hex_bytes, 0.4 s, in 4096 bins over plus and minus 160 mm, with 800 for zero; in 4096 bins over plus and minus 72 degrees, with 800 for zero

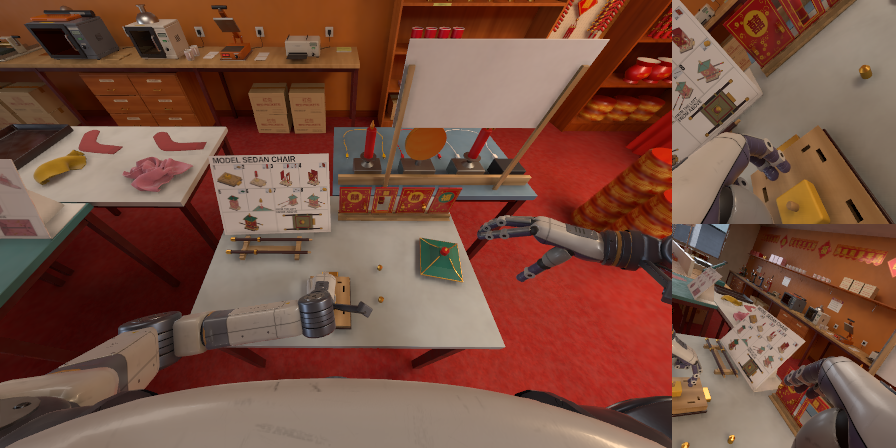R 351 408 244, -47 88 10, -64 -42 64, 96, tips 15 -12 123, 21 106 124, 4 106 125, -13 107 122, -28 104 102. L -23 662 246, 0 100 0, -2 0 -100, 68, tips 15 -6 124, 24 -88 125, 6 -89 125, -10 -40 66, -22 -39 60. Base. Head 0 51. Camera 1526, 0 78 63, 100 0 0

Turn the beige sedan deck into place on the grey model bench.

8008008008008008000008008008008008008008008008008008008008008008008018008B08008008004AF800800800800800800800800800800800800800800800800800800800800
